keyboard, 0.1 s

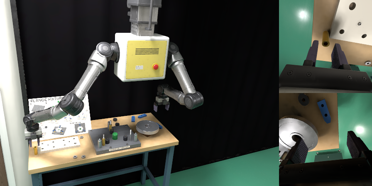R 229 783 1677, 0 100 0, 92 0 40, 94. L -608 874 1238, 0 100 0, 91 0 40, 34. Base. Camera 945, 2 37 93, 100 -7 0

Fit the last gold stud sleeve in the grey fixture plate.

L> d1 f7
